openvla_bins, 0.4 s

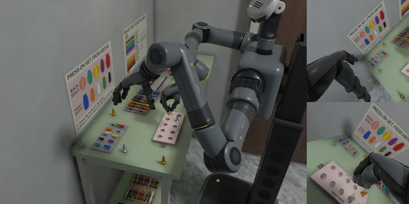R 74 29 1196, -4 84 54, -98 -13 12, 2, tips 17 37 123, 24 54 125, 6 57 124, -13 42 57. L -57 -1 881, 0 84 54, 89 24 -38, 96, tips 17 13 122, 29 -106 123, 6 -107 125, -18 -107 121. Base. Camera 790, 0 -84 -54

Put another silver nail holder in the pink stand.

149 155 140 128 128 128 0 128 125 129 128 129 128 128 129 129 128 129 127 128 128 128 128 128 128 255 128 128 128 128 128 128 128 128 128 128 128 128 128 128 128
